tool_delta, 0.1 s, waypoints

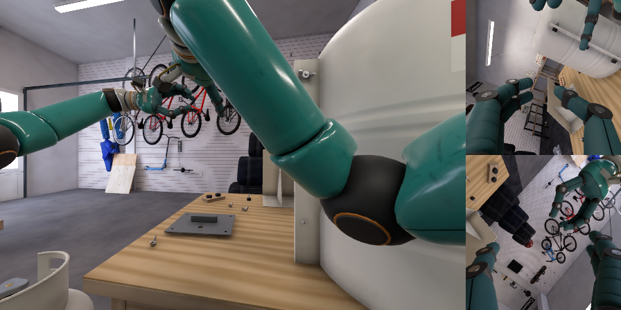R -83 -158 385, -13 7 99, -71 -70 -5, 126, tips 0 -75 145, 12 74 146, -12 74 147. L -142 -170 487, 100 1 0, -1 94 -35, 30, tips 0 24 146, 12 -23 146, -12 -23 146. Base. Head 9 0. Camera 857, 0 0 100, 100 0 0

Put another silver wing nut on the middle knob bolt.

R501500500500500500500t500499500i500500500m500500500 L499500499500501500501t500501500i500499500m500500500 B534514578 E499503
